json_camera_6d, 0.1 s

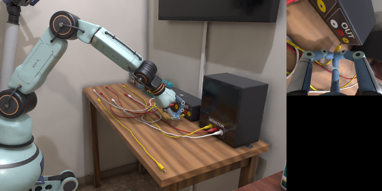R 152 89 1020, 57 71 42, 63 -5 -78, 0, tips 0 -9 133, 5 3 131, -6 8 134. Base. Camera 436, 1 -95 -31
{"arm": {"position": [0.152, 0.089, 1.020], "rotation": [0.527, -0.704, 0.476, 0.630, -0.053, -0.775], "gripper": 0.000, "thumb": [0.000, -0.009, 0.133], "index": [0.005, 0.003, 0.131], "middle": [-0.006, 0.008, 0.134]}, "base": [0.000, 0.000, 0.000]}

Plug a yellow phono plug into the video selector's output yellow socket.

{"arm": {"position": [0.155, 0.088, 1.020], "rotation": [0.520, -0.729, 0.444, 0.601, -0.057, -0.797], "gripper": 0.005, "thumb": [0.000, 0.006, 0.122], "index": [-0.011, -0.006, 0.117], "middle": [0.011, -0.006, 0.116]}, "base": [0.000, 0.000, 0.000]}
